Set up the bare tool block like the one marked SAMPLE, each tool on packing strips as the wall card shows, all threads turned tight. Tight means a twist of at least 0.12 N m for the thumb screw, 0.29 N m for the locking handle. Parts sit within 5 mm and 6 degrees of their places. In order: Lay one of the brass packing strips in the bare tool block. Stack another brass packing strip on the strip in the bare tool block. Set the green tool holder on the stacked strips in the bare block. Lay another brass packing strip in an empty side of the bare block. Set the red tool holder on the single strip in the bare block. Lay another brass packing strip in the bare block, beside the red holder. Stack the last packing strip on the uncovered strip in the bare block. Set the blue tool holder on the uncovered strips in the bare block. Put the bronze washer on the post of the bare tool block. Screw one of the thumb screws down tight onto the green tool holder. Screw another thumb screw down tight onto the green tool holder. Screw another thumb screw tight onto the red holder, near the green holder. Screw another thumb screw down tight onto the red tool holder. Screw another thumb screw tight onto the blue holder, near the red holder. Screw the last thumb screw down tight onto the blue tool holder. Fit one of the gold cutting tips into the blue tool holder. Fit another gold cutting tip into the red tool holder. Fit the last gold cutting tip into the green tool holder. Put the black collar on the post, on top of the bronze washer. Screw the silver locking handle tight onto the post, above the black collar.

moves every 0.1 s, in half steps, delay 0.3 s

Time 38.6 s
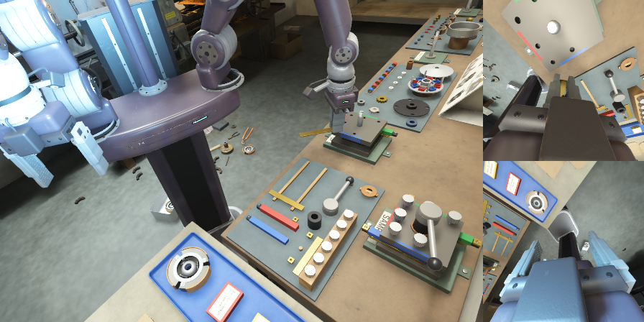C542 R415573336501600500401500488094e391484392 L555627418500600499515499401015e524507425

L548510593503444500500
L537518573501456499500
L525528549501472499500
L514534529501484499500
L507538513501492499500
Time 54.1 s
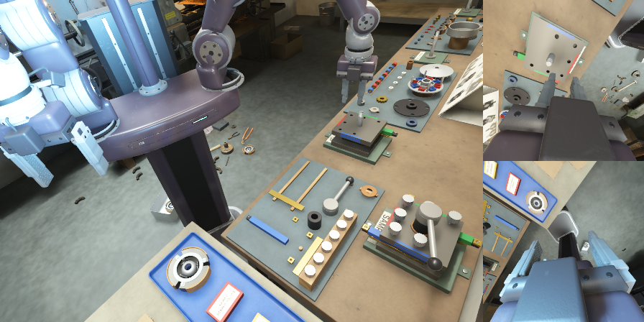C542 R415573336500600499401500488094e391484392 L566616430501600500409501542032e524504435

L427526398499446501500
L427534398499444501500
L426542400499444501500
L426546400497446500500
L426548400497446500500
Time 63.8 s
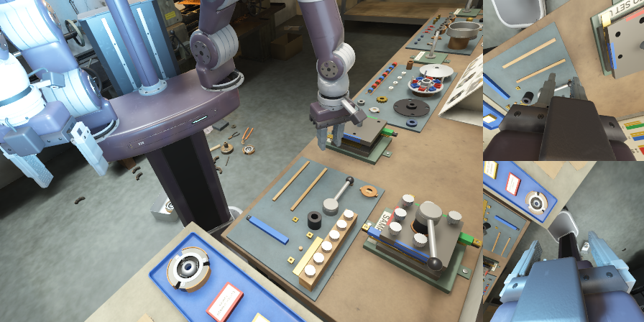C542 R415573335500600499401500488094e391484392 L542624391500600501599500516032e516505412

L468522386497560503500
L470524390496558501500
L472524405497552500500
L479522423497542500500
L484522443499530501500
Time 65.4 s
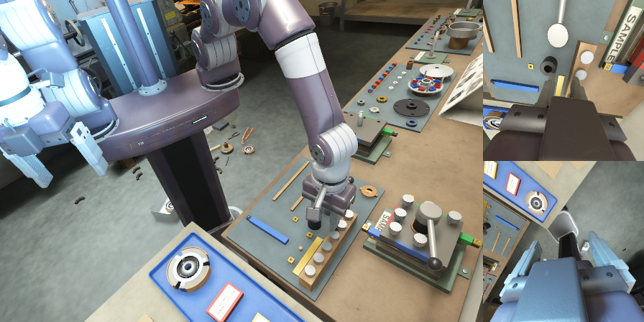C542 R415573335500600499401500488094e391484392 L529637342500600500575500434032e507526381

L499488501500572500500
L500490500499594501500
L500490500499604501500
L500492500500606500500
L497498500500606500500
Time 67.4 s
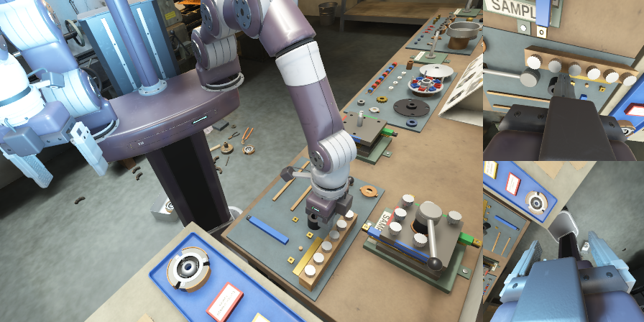C542 R415573335500600499401500488094e391484392 L529640342500600500434500425000e508529380

L497528503
L500534503
L500534503
L499526501
L497518503
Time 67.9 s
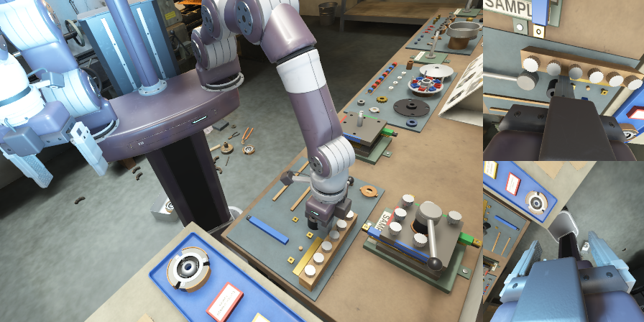C542 R415573335500600499401500488094e391484392 L529645342500600501434500425000e508531379

L496508499
L492502494
L485498484
L479498478
L476498475
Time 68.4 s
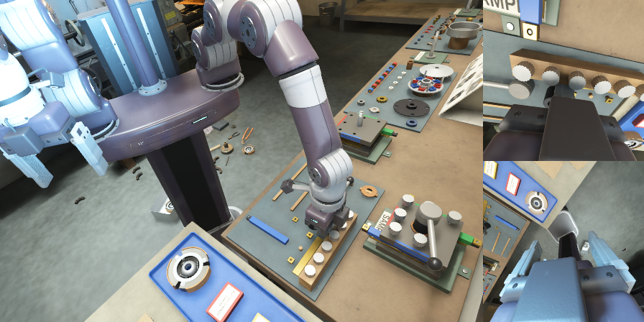C542 R415573335500600499401500488094e391484392 L529650342500600501434500425000e509536377

L478498477
L483498483
L489496488
L496490499
L501484504
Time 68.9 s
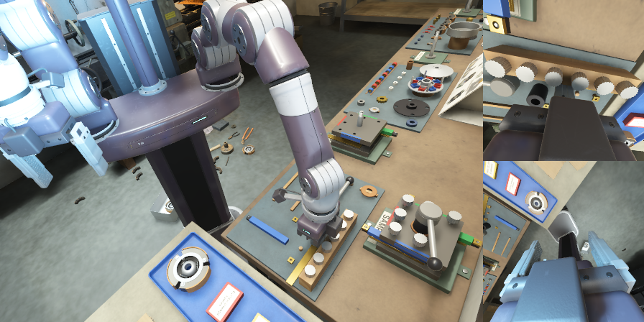C542 R415573335500600499401500488094e391484392 L523650335500600501434501425000e505538374

L503488506
hold
L500498503
hold
L499494501
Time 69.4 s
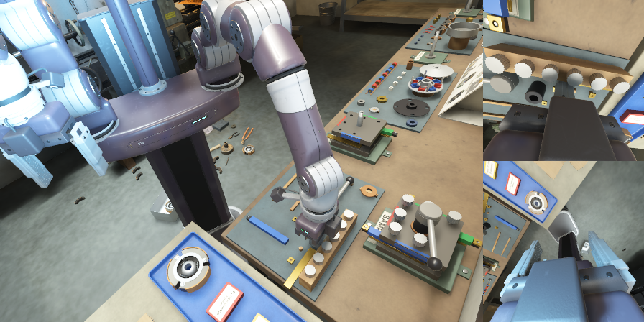C542 R415573335500600499401500488094e391484392 L523648335500600500434500425000e504537374

L499476501
L499456501
L500442503
L500440500500496500500
L492448491500478500500
L481460480500454500532
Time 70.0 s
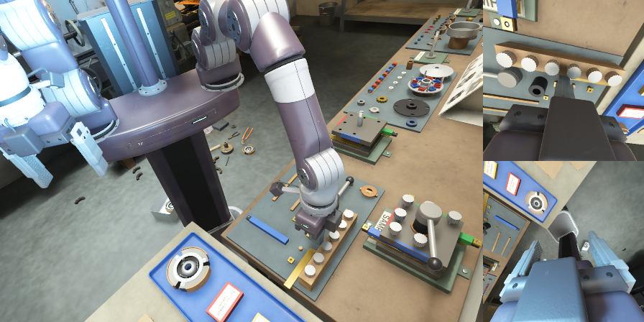C542 R415573335500600499401500488094e391484392 L523640335500600500434500425000e503530376

L463474461500428500500
L446486444500406500500
L439498437501396499500
L440506438499394499500
L449514447499394499500
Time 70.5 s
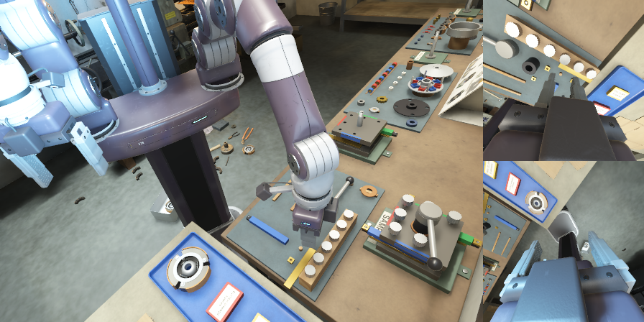C542 R415573335500600499401500488094e391484392 L517631329500600500470500405032e499526377

L460520458499398499500
L474528473499418499500
L485532484497440500500
L494528494497468500500
L499524501
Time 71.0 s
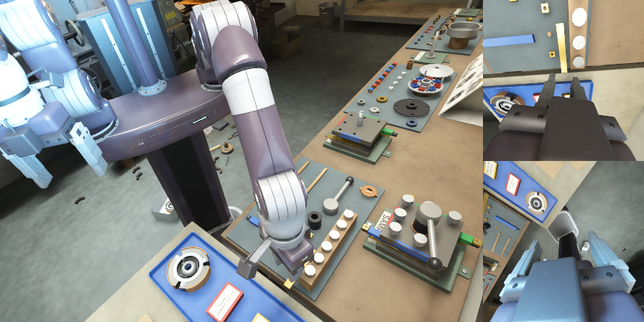C542 R415573335500600499401500488094e391484392 L504635314500600501560500420032e491536369

L500512503499498501500
L500504503
hold
hold
L501512501
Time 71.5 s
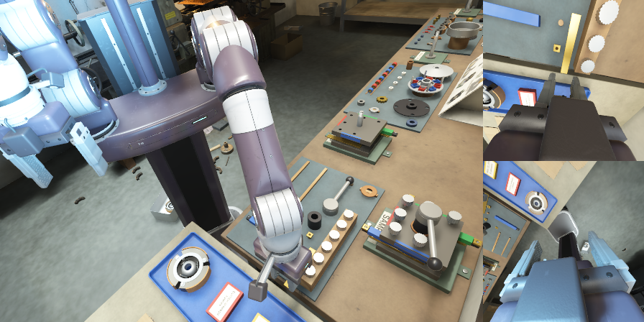C542 R415573335500600499401500488094e391484392 L503641312500600500576500435032e490542367

L501526501500502500500
L501532501
L500530500
L499524501
L500516503499500499500
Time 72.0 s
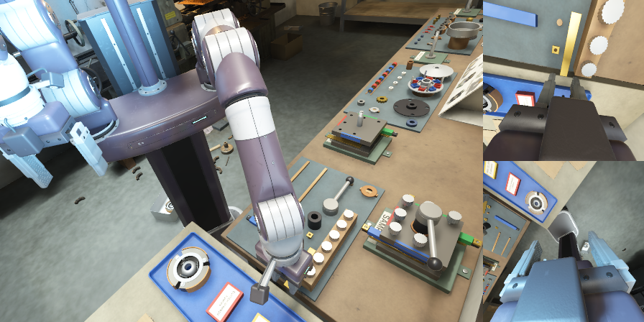C542 R415573335500600499401500488094e391484392 L503645312500600500575500434032e490544366

L500510503
L500506503500500500468
hold
hold
hold
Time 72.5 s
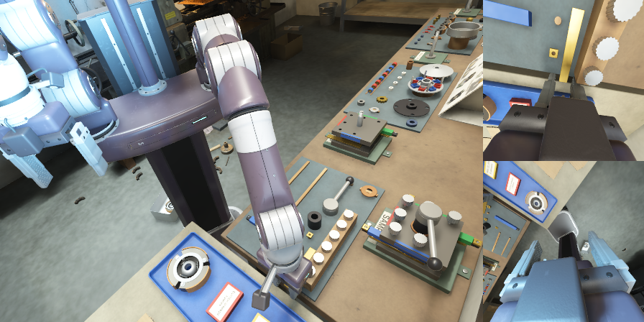C542 R415573335500600499401500488094e391484392 L503650312500600500575500434032e490549365

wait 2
L500480503
L500460503
L499446501
L500442506
L505444517500506500500
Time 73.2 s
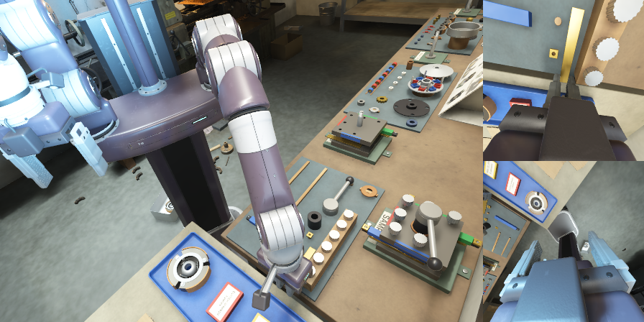C542 R415573335500600500401500488094e391484392 L503648312500600500575500434015e490546366

L512450533500514500500
L524458563500526500500
Re501502499 L536464593501536501500e525420540
L543470611503544500500
L544476618503548500500
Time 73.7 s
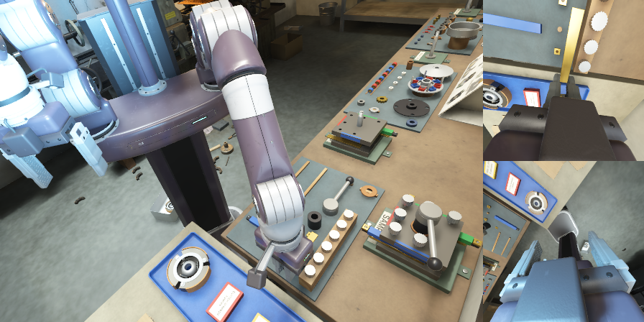C542 R415573335500600500401500488094e391484392 L504635316500600499572499430015e491535369

L544484618503548500500
L544490618503548500500
L546496620503548500500
L546498620501548501500
L546502620500548500500
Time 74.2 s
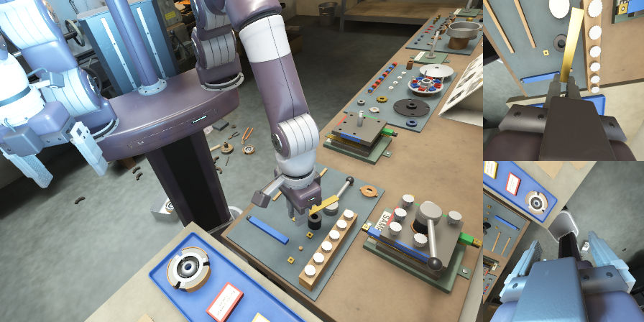C542 R415573335501600500401500488094e391484392 L515629343500600499539499408015e498516383

L546506620501548499500
L544508618501548499500
L544510618501548499500
L544512618501548499500
L544512618503548500500
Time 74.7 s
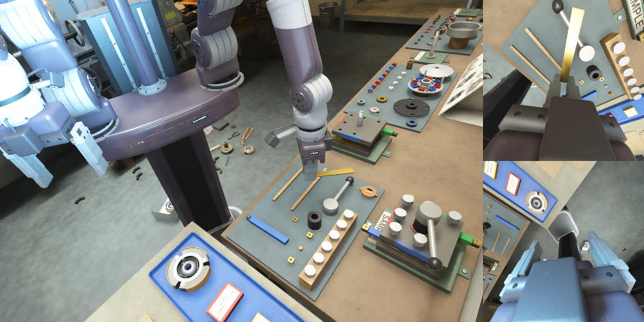C542 R415573335501600500401500488094e391484392 L527629375500600499496499400015e508508398

L543512614503546500500
L539512607501544499500
L534512590501536499500
L527510571501528499500
L517508547501520499500
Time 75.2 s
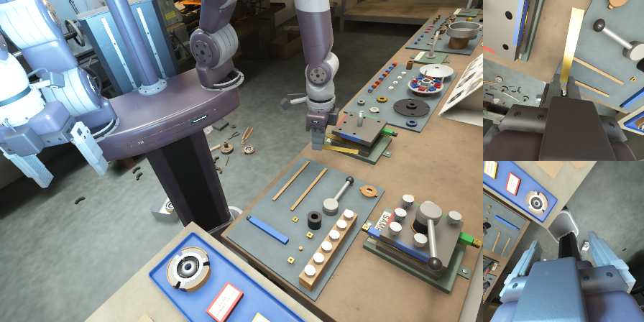C542 R415573336501600500401500488094e391484392 L540633409499600499450499413015e523509420

L509508530501512499500
L503504514501506499500
L501500504
hold
hold
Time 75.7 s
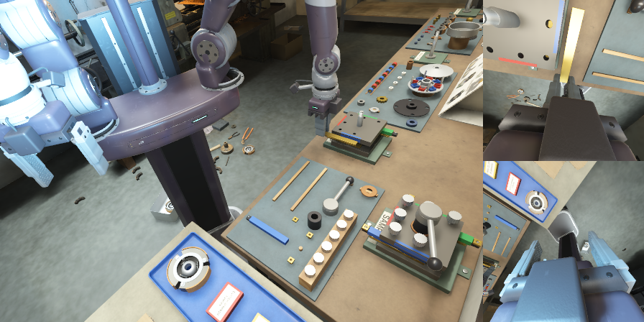C542 R415573336500600499401500488094e391484392 L545635423500600500434500425015e527511427

L500512500
L503528500
L504530501
L507520504
L514510512
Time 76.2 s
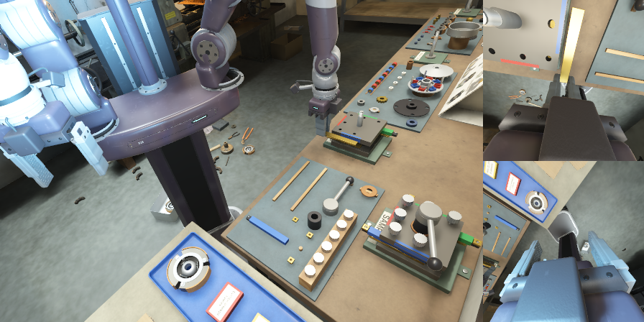C542 R415573336500600499401500488094e391484392 L545636423500600500433500425015e528512427

L519502520
L519500523
L517500520
L510502513
L503502506
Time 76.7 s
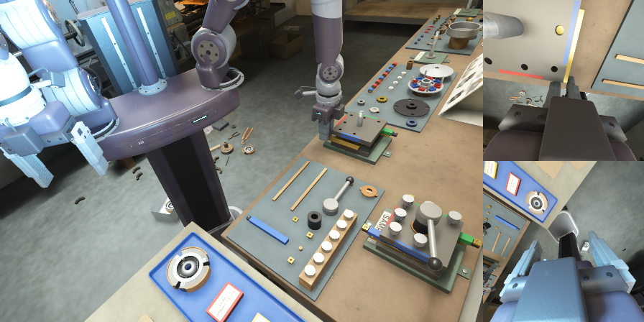C542 R415573335500600499401500488094e391484392 L549642425500600500433500425015e532517429

L499502501
hold
hold
hold
L499498501500500500511
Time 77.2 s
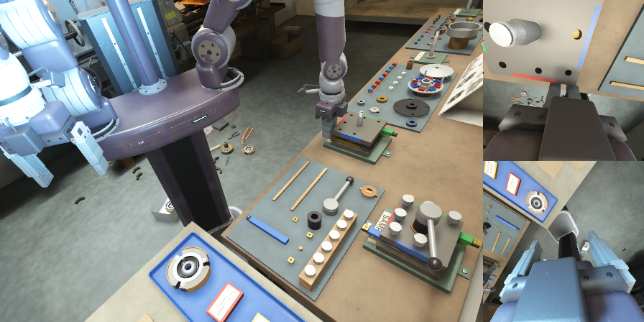C542 R415573336500600499401500488094e391484392 L551643428500600500433500425015e534518431

hold
L497498500
hold
L497488500
L499468501
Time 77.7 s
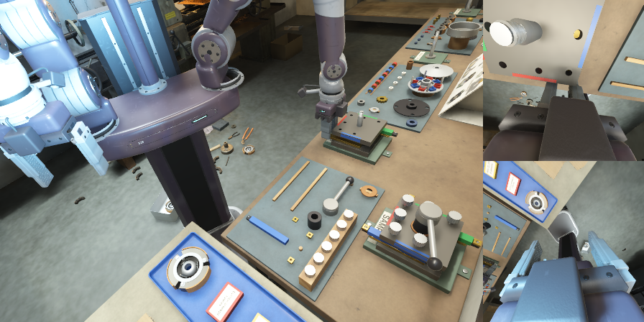C542 R415573336500600499401500488094e391484392 L551643428500600500433500425026e534518431

L499452501
L497444500
L495446491
L488456479
L473468451
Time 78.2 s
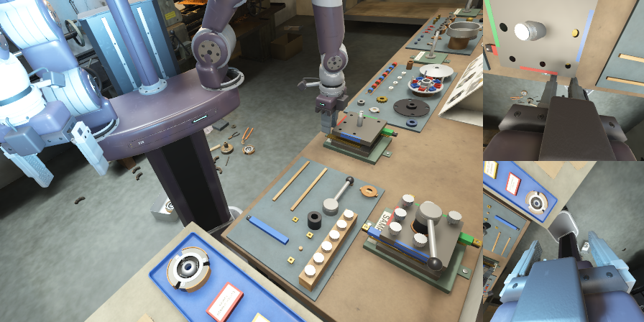C542 R415573336500600499401500488094e391484392 L551636428501600500433500425026e530513432

L456478420
L441488398500500500506
L429498391
L422506390499500501500
L417512394
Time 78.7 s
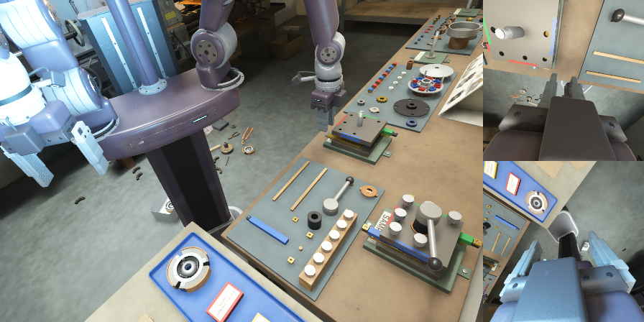C542 R415573336500600499401500488094e391484392 L545626415501600500433501425026e521505425

L413516398
L409520402
L403524405
L399528409
L397528416
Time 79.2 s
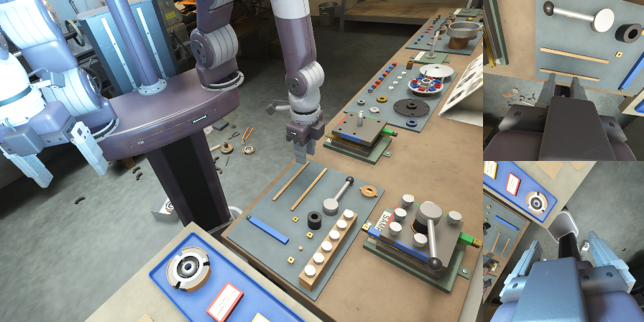C542 R415573335500600499401500488094e391484392 L523629386501600501433501425032e509506405

L398528423499500501500
L407526435
L420524449
L441520465
L462516478
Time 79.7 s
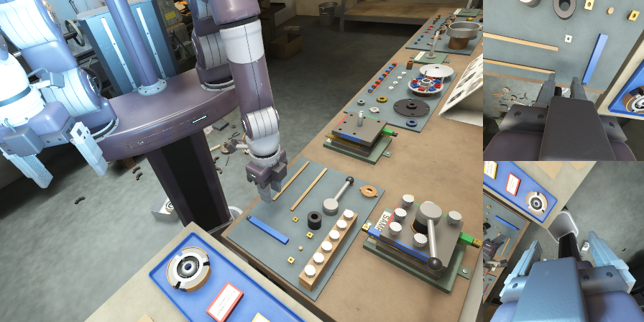C542 R415573335500600499401500488094e391484392 L497637363501600501433501425032e492513386

L479512490
hold
hold
hold
hold
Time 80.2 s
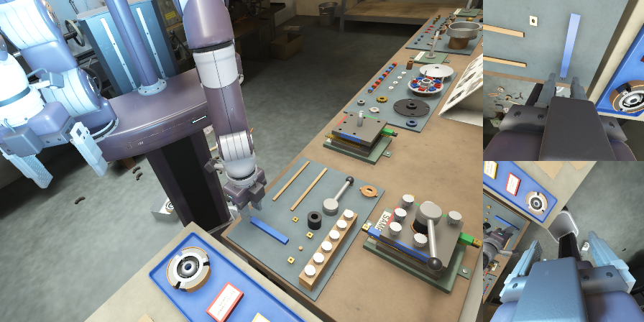C542 R415573335500600499401500488094e391484392 L486641356500600500433500425032e482518379

L497512503
L497524503
L499528504
L499526504
L500522503
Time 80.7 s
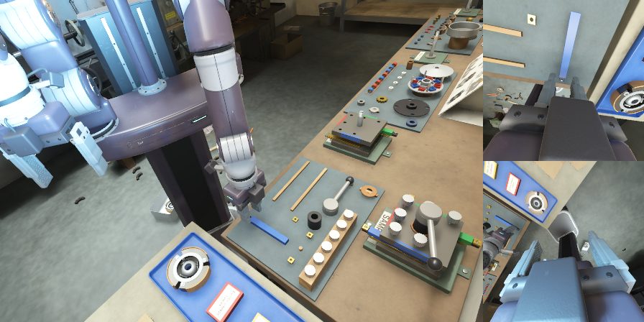C542 R415573335500600499401500488094e391484392 L485644356500600500433500425032e482521378

L500516503
L500508503
L499504501499500499468
hold
hold
